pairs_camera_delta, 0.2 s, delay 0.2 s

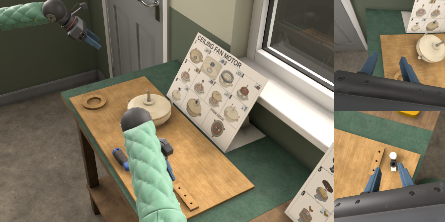R -1 208 1111, 39 84 38, -50 54 -68, 40. L -285 -279 1565, 68 49 54, 21 58 -79, 52. Base. Camera 936, 0 -80 -60

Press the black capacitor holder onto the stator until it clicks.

R: position x=+11 y=+24 z=-1 rotation rx=-1.0 ry=+8.7 rz=+8.1 | L: position x=+0 y=+0 z=+0 | base forward=+0 left=+0 turn_left=+0.0
